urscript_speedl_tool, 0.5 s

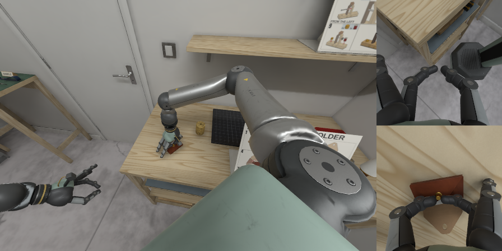R -89 623 418, -1 100 -1, -79 -1 -62, 7, tips 0 -14 127, 23 89 140, 0 11 128, -23 90 139. L -394 582 166, 55 77 31, 48 1 -88, 5, tips 0 12 145, 23 -102 129, 0 -10 146, -23 -103 129. Base. Head -35 47. Camera 630, 0 73 68, 100 0 0

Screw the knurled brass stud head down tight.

speedl(in_tool([0.000, 0.000, 0.000, 0.01, -0.01, 0.04]), a=5) # right
rq_move(229) # right
set_thumb([0.000, -0.011, -0.001]) # right
set_index([0.000, 0.005, -0.004]) # right
set_middle([0.000, 0.010, 0.002]) # right
set_ring([0.000, 0.005, -0.005]) # right
speedl(in_tool([0.000, 0.000, 0.000, 0.00, 0.00, 0.00]), a=5) # left
rq_move(245) # left
set_thumb([0.000, 0.000, 0.000]) # left
set_index([0.000, 0.000, 0.000]) # left
set_middle([0.000, 0.000, 0.000]) # left
set_ring([0.000, 0.000, 0.000]) # left
set_base([0.000, 0.000, 0.000])
set_head([0.00, 0.00])
